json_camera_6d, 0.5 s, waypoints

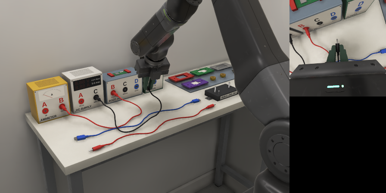R 12 -40 1161, -15 65 74, 94 -15 32, 11. Camera 535, 0 -91 -42
{"arm": {"position": [0.012, -0.040, 1.161], "rotation": [-0.319, -0.744, 0.587, 0.936, -0.149, 0.319], "gripper": 0.011}}

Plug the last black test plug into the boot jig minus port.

{"arm": {"position": [-0.046, -0.019, 1.198], "rotation": [-0.512, -0.697, 0.502, 0.825, -0.237, 0.513], "gripper": 0.000}}
